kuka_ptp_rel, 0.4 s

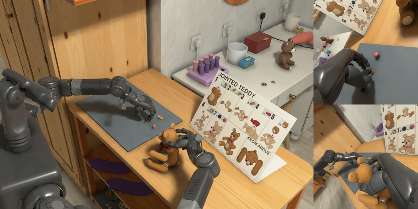R joints 67 28 -56 72 128 -54 10, 542 22 149, -52 81 -27, 84 54 -1, 34, tips 14 19 124, 14 90 124, 6 45 63, -10 43 56, -22 41 51. L joints 73 57 -68 94 65 -54 7, 582 302 39, 11 10 -99, -88 47 -5, 23, tips 15 -28 124, 23 -66 126, 6 -66 126, -10 -40 66, -22 -40 59. Torso joints 214. Base. Camera 27 -764 1028, 40 69 -61, 86 -51 -1

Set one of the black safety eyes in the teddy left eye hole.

R: GRIP(18.7)
L: PTP_REL {A1 -0.77, A2 -0.20, A3 -0.16, A4 -0.62, A5 -0.32, A6 1.02, A7 -0.38}
L: GRIP(23.1)
